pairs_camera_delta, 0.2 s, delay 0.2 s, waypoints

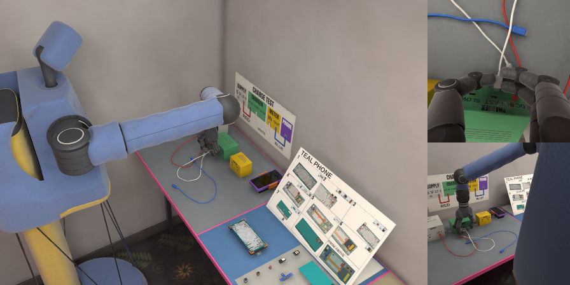R -23 51 2232, -3 77 63, -63 -51 59, 8, tips 0 -17 159, 15 11 160, -15 15 160. Camera 1447, 0 -79 -62

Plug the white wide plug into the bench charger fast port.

position x=+10 y=-4 z=+3 rotation rx=-0.1 ry=-0.2 rz=-0.2 grip=-8 thumb thumb_x=+0 thumb_y=+15 thumb_z=-9 index index_x=+0 index_y=-11 index_z=-6 middle middle_x=+0 middle_y=-12 middle_z=-6
